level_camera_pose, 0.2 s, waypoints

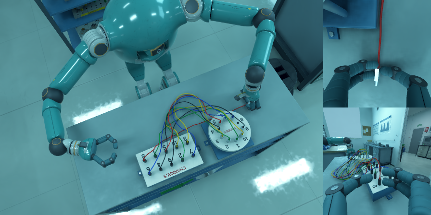R -243 949 197, 99 8 -7, -7 -7 -99, 18, tips 0 -17 129, 12 17 130, -12 17 130. L 340 1119 450, 12 98 -15, -37 19 91, 6, tips 0 15 129, 12 -5 131, -12 -12 131. Base. Camera 1121, -7 93 37, 100 7 0
R439737299599508493493493401018t500500500i500500500m500500500 L585780363512598485463519591006t500500500i500500500m500500500 B500500500

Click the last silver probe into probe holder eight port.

R439737299599508493493493401017 L585780363512598485463519591000t500496499i500504499m500502499
